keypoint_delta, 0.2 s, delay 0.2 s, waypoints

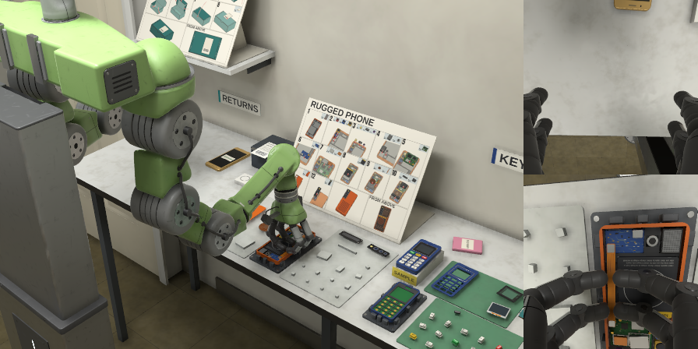R 44 1057 1417, 6 99 -12, -74 13 66, 4, tips 18 -10 130, 18 10 130, -18 10 131, -18 -9 131. L -316 913 1819, 0 100 0, 75 0 -66, 126, tips 18 74 147, 18 -74 147, -18 -74 147, -18 74 147. Base. Camera 1077, -2 50 86, 100 3 0

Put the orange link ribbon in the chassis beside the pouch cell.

R500490500505499495495501505t500496500i500504500m500503500r500495500 L500500500500500500500500500 B500500500
